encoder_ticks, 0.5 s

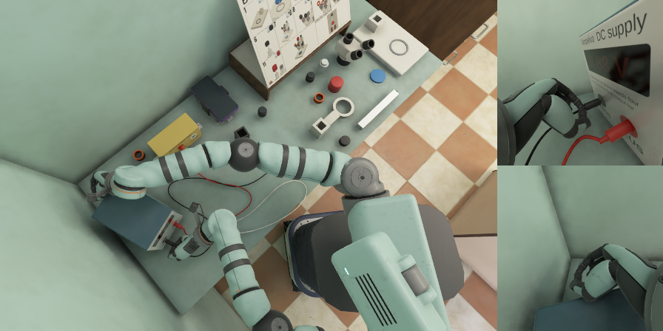R joints 110 46 -75 37 -131 65 -88, 867 -274 127, 59 44 -67, 39 -89 -24, 0, tips 17 35 90, 17 43 92, 5 37 58. L joints 126 7 -101 62 -158 107 -66, 670 -107 38, 55 -12 -83, -56 -78 -26, 0, tips 15 -31 90, 16 -43 92, 6 -38 53. Torso joints 92. Base. Camera 457 -93 940, -4 -26 -96, -99 11 1
3303,2566,1199,2467,562,2788,1049,0,17,35,90,17,43,92,5,37,58,3478,2125,893,2754,256,3268,1301,0,15,-31,90,16,-43,92,6,-38,53,92,0,0,2048

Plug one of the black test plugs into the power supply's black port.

3300,2579,1193,2505,551,2793,1073,0,15,34,90,17,41,90,5,37,57,3452,2097,928,2683,222,3263,1256,0,16,-39,86,18,-35,87,6,-37,53,92,0,0,2048
